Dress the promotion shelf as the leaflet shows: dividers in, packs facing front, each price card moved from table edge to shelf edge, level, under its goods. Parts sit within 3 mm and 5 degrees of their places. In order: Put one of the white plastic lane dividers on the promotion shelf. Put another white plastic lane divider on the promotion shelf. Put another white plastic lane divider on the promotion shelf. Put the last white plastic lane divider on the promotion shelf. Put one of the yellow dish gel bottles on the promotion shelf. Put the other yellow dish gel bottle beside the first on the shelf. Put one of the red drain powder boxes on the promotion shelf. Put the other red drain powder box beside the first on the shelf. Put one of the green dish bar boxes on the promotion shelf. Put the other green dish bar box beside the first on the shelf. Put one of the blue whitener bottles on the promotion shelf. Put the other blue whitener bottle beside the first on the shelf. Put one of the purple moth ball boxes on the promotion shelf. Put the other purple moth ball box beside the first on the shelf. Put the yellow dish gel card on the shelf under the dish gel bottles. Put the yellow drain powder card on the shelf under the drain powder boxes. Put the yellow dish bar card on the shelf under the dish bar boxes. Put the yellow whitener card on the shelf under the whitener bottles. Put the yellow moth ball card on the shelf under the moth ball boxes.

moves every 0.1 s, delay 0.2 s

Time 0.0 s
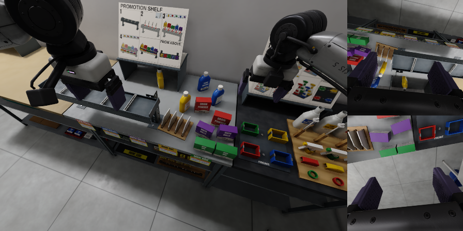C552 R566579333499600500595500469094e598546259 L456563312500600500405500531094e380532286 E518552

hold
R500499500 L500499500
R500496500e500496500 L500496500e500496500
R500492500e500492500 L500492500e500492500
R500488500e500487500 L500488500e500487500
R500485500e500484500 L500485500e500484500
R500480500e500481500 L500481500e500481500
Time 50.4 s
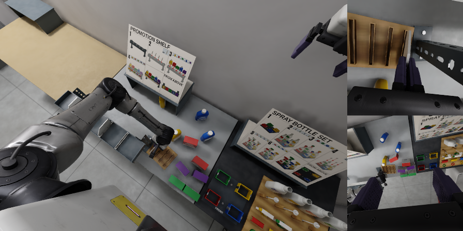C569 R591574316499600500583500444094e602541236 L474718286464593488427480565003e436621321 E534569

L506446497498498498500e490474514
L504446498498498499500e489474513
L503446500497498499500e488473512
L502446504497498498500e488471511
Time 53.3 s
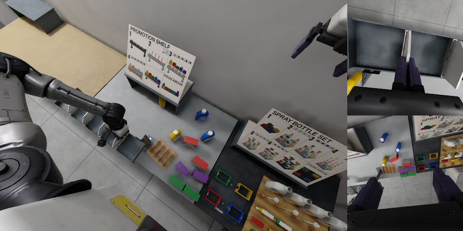C569 R591574316499600500583500444094e601541236 L431678290481594472417500556003e376585315 E534569

L499505501
L500506500
L500506499
L501506500
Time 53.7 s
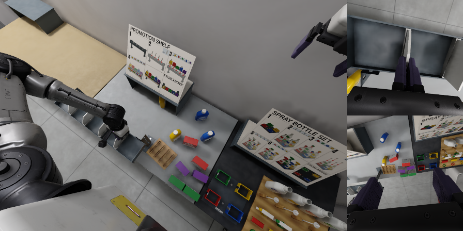C569 R591574316499600500583500444094e601541236 L431681290482595473417500555003e376586315 E534569

L501505501e505501504
L500504501
L500502501
hold
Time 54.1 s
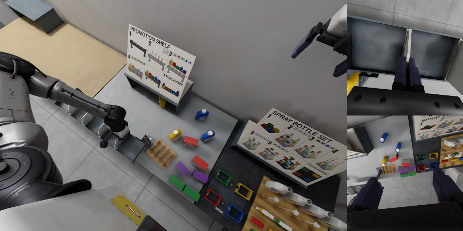C569 R591574316499600500583500444094e601541236 L431683290482595473417500555003e377587316 E534569

hold
L500501500501500499540
L500501500501500499540
L501501500501500500540
L501501500501500500540
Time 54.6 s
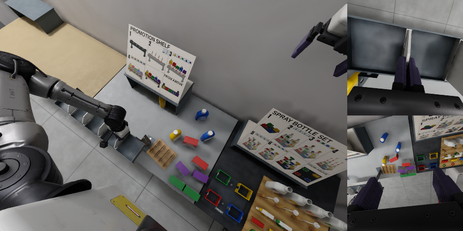C569 R591574316499600500583500444094e601541236 L431683290482595473417500555003e378587316 E534569

L500500500500500500540
L499500500500500500540
L500500501500500500537
hold
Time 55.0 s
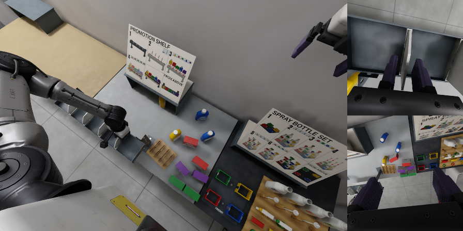C569 R591574316499600500583500444094e601541236 L431683290482595473417500555034e378587316 E534569

hold
hold
hold
hold
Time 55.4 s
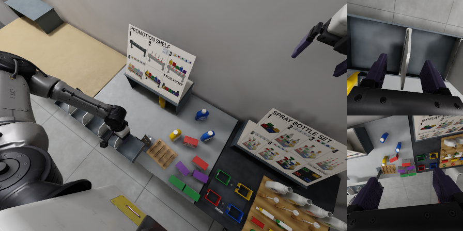C569 R591574316499600500583500444094e601541236 L431683290482595473417500555066e378587316 E534569

L501497502
L504491506
L511489517501501499500
L520494531502503498500
L528501541503504498500
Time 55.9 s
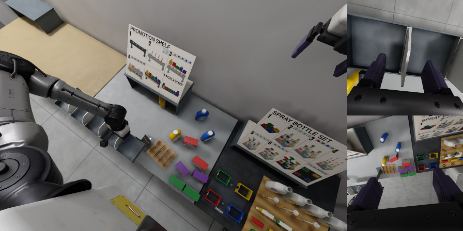C569 R591574316499600500583500444094e601541236 L431682291482595473417500555066e378586316 E534569

L531506546504505497500
L533509547505506496500e530505517
L535511545505507496500
L540512539505507496500
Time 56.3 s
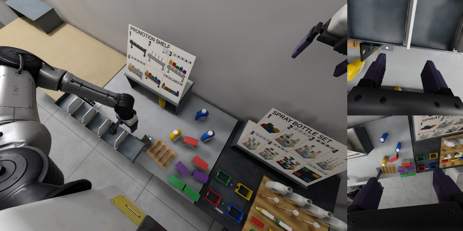C569 R591574316499600500583500444094e601541236 L442681307484596478420500560066e384587321 E534569

L546512529505507496500
L551513516505507496500
L554513501505507495500e544515511
L552512487505507495500
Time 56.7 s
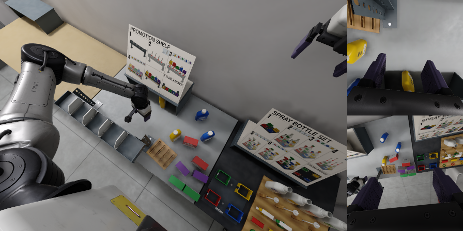C569 R591574316499600500583500444094e601541236 L459686323487598486426500567066e399591328 E534569

L550511477505507495500
L548512471505507495500
L546515469504507495500
L542520470503506495500e540522494
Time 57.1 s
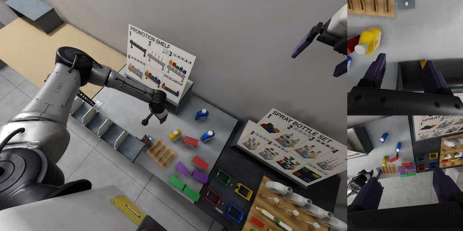C569 R591574316499600500583500444094e601541236 L481691320493600494434500575066e418598331 E534569

L537527474502504496500
L528529481502503497500
L515526489
L505518496
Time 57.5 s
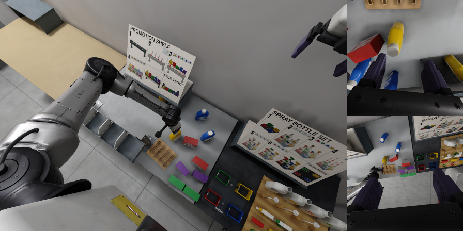C569 R591574316499600500583500444094e601541236 L499700308499600499440500580066e434609329 E534569

L501508500
L500502499
hold
hold
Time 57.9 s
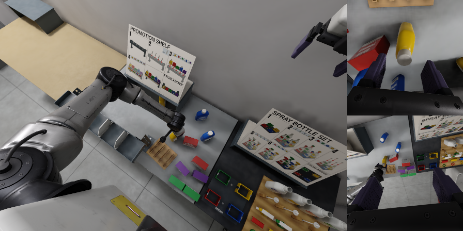C569 R591574316499600500583500444094e601541236 L503708305500600500441500581066e440614325 E534569

L500508500
L500516500500500501500
L500523499
L500525500e509511492
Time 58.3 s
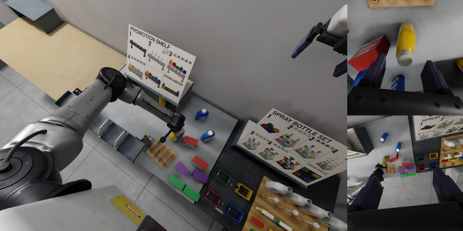C569 R591574316499600500583500444094e601541236 L503708305501600500441500581066e440615325 E534569

L500524500
L500520501
L500516500
L500512500
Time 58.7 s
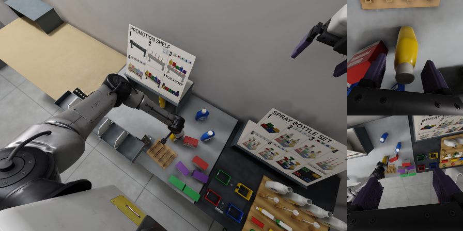C569 R591574316499600500583500444094e601541236 L503719305499600500441500581066e443620321 E534569

L500506500
hold
hold
L500500500500500500460
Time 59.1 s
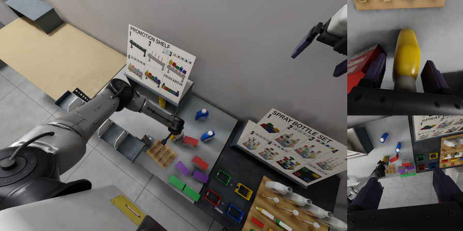C569 R591574316499600500583500444094e601541236 L503725305499600500441500581066e445623319 E534569

L500500500500500500460
L500500500500500500460
hold
L500500500500500500460
L500500500500500500460
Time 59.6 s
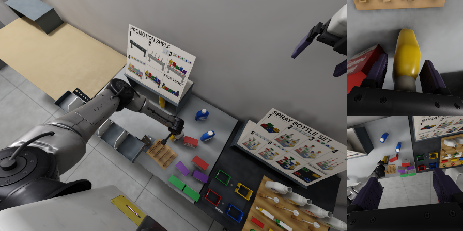C569 R591574316499600500583500444094e601541236 L503724305500600500441500581056e445623319 E534569

L500500500500500500460
L500500500500500500490
L500498500500500500490
L499490500500500500490
L498478501
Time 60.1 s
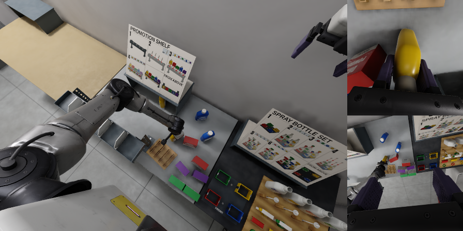C569 R591574316499600500583500444094e601541236 L503724305500600500441500581039e445623319 E534569

L495463503500499500500
L489452504500498500500e479471520
L482448506500494500500e471467520
L475449508500491500500e464469516
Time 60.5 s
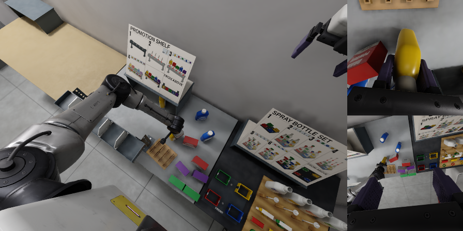C569 R591574316499600500583500444094e601541236 L502716305500600500441500581039e441619323 E534569

L469453509499487500500e457471512
L464456511499484500500e453471508
L460460512500481500500
L457463513500480500500
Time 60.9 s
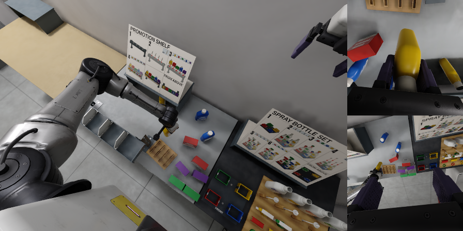C569 R591574316499600500583500444094e601541236 L492695308500600500431500573039e426606329 E534569

L454467513500480500500
L453470514500480500500
L451473514500480501500
L450475515500480501500
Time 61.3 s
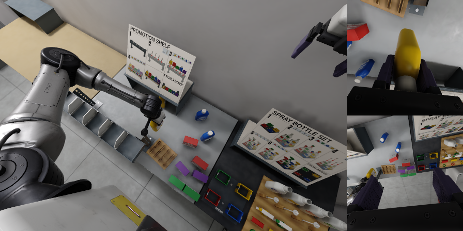C569 R591574316499600500583500444094e602541236 L474679313500600500414500550039e403594328 E534569

L449477515500481500500
L449478515500481500500
L448480515500480500500
L448482516500480500500
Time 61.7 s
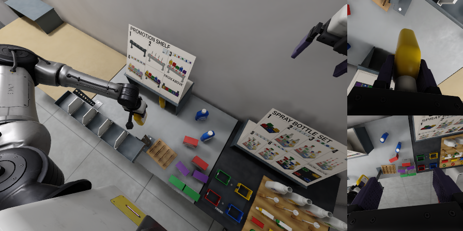C569 R591574316499600500583500444094e601541236 L453668319500600500403500523039e381584319 E534569

L447484515500480500500
L446484516500480500500
L446484516500480500500
Re500500500 L446485516500480501500e476484464
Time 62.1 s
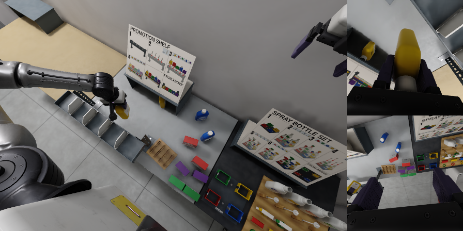C569 R591574316499600500583500444094e601541236 L431660325500600500400500494039e363573304 E534569

L447485515500480501500
L447485516500480500500
L446485516500480500500
L446485516500481500500
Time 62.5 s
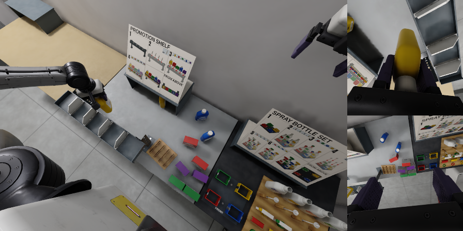C569 R591574316499600500583500444094e601541236 L408654332500600500406500465039e352566289 E534569

L446486516500481500500e490495476
L445487516500480501500
L446489516500481501500
L445492516501482501500
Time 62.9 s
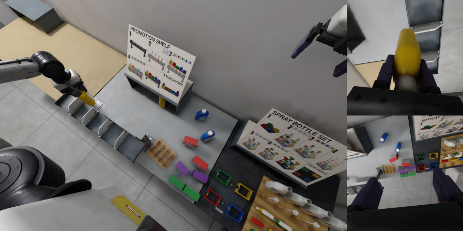C569 R591574316499600500583500444094e602541236 L385648339501600499420500440039e347562278 E534569

L445498516501485500500
L447506515500489500500e501506504
L455519514500493501500
L466531511500496501500
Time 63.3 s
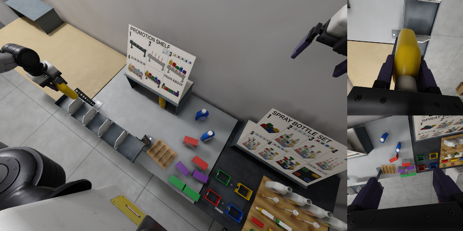C569 R591574316499600500583500444094e602541236 L361645345501600500439500421039e346561275 E534569

L481542506
L494547502
L500540500
L501526500
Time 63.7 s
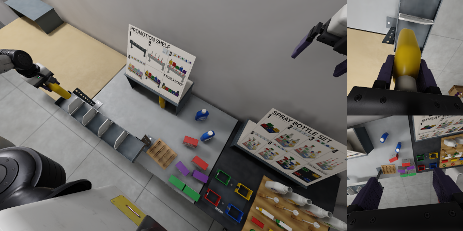C569 R591574316499600500583500444094e601541236 L347655349501600500445500416039e349565282 E534569

L500512500
hold
hold
hold
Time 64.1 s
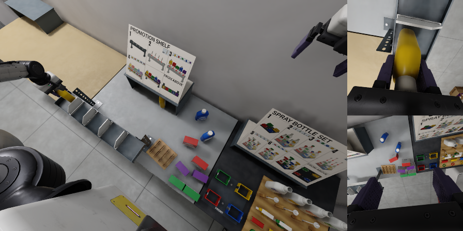C569 R591574316499600500583500444094e601541236 L346670350500600500445500417039e352568290 E534569

L500501500
L500503500
L500505500500500499500
L500505500
L500505500
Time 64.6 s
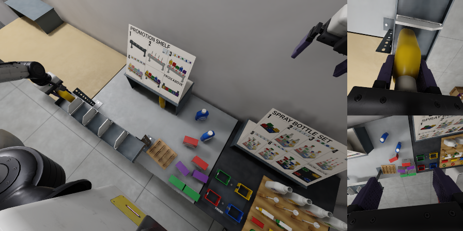C569 R591574316499600500583500444094e601541236 L346671349500600500445500417039e353569290 E534569

L500505500
L500505501
L500504501
L499503500
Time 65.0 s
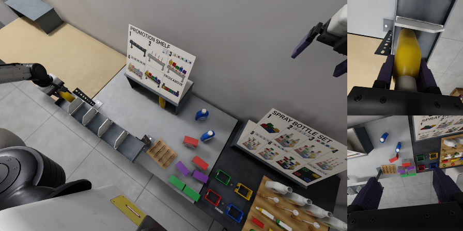C569 R591574316499600500583500444094e601541236 L346673349501600500445500417039e354569292 E534569

L499501500499500500500
hold
hold
L500499500
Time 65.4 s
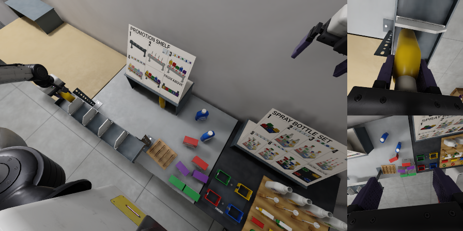C569 R591574316499600500583500444094e601541236 L346674350501600499445500417039e355570293 E534569

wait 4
L500500500500500500527
hold
hold
hold
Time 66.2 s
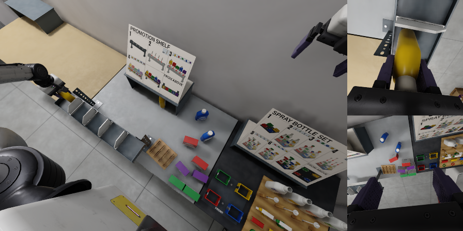C569 R591574316499600500583500444094e601541236 L346674350501600499445500417039e355570293 E534569

hold
hold
hold
hold
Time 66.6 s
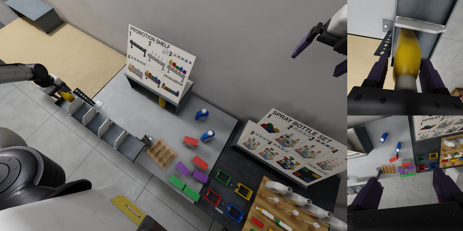C569 R591574316499600500583500444094e601541236 L346674350501600499445500417063e355570293 E534569

L500496500
L500487500
L500475500
L500462499
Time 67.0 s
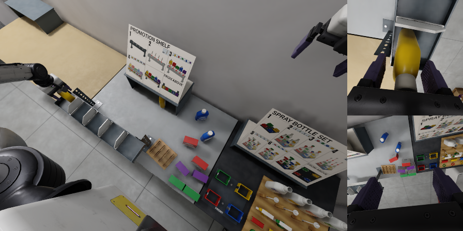C569 R591574316499600500583500444094e601541236 L346673350501600499445500417066e354570293 E534569

L505457502500501500500
L514460506500504499500
L525471511499509498500
L532486514497514497500
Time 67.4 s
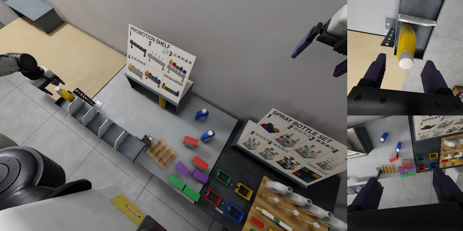C569 R591574316499600500583500444094e602541236 L348657350501600499444500417066e350565284 E534569

L535498516496517496500
L532504514496518496500
L526506511497519497500
L522507508496519497500
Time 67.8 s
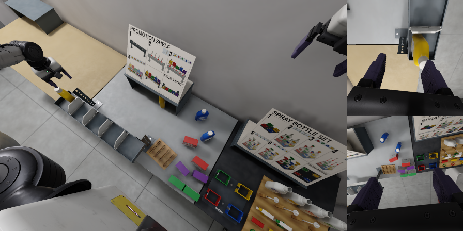C569 R591574316499600500583500444094e601541236 L361652356505600495428500431066e351565287 E534569

L520507508496519497500
L519507508496519498500
L518508508496519498500
L518509507495518498500
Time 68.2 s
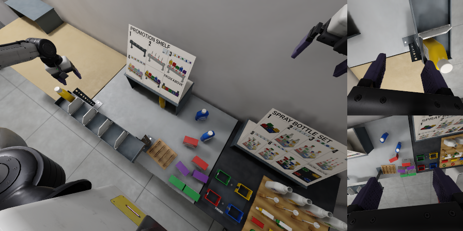C569 R591574316499600500583500444094e601541236 L370655360507599487411500454066e356568295 E534569

L518509507495518499500
L518509507496519499500
L517509507496519499500
L516509507495519500500
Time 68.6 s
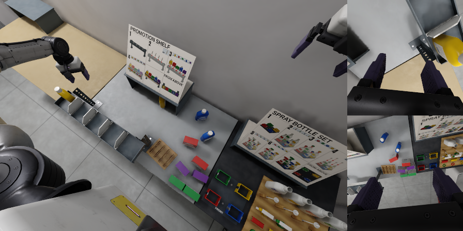C569 R591574316499600500583500444094e601541236 L378659363504598479402500480066e361571303 E534569

L517509507495518500500
L518509506495518500500
L517509505495519501500e519506517
L517509504496519501500e519504517
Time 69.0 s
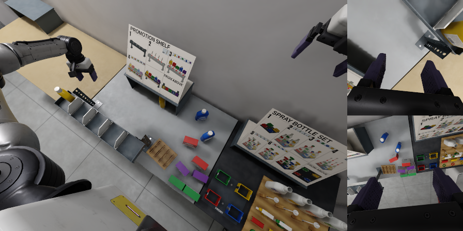C569 R591574316499600500583500444094e601541236 L384662366499596473400500504066e368575310 E534569

L517509505496519501500e519505515
L517510503495518502500e518508512
L518510503495518502500e519510513
L518509503496519502500e519507513
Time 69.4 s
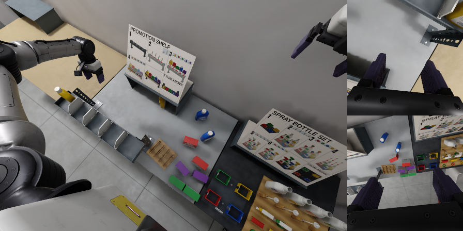C569 R591574316499600500583500444094e601541236 L392667368488594467406500535066e376578317 E534569

L518509502496519503500e519506512
L518510501497519503500
L517510501497519503500
L517509501496518503500
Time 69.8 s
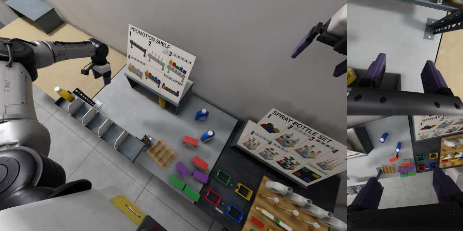C569 R591574316499600500583500444094e601541236 L399670369477591466417500556066e384581322 E534569

L518509500496518504500
L517510499497519504500
L517510499498519504500
L517509499498518504500
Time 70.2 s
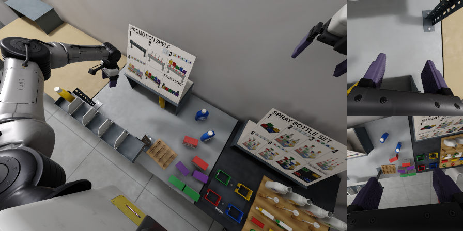C569 R591574316499600500583500444094e601541236 L407675369462588470438500579066e392584326 E534569

L518509498498519504500
L518510497498519505500
L518509497499518505500
L518509497499518504500
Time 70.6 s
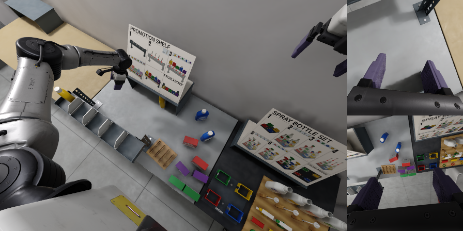C569 R591574316499600500583500444094e601541236 L414679368450584480463500593066e398586328 E534569

L517509496499519505500e516502505
L517509495499519505500e517502505
L518508496500519505500
L517509495500519505500
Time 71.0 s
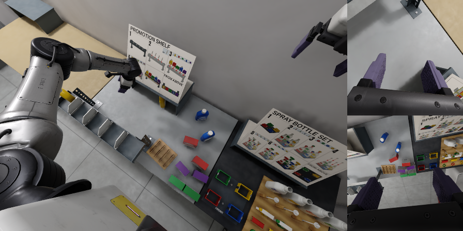C569 R591574316499600500583500444094e601541236 L422683367440580494489500599066e405589331 E534569

L518509494500519504500
L518509494501518504500
L517508494501518505500
L518508493501519505500e509511499
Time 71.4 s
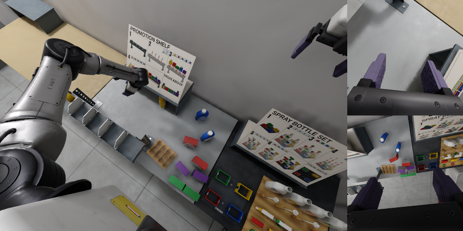C569 R591574316499600500583500444094e601541236 L429687365436576511517500598066e411591332 E534569

L517508493502519504500
L517509492502519504500
L518508492503519504500
L518508492503518504500e507513497
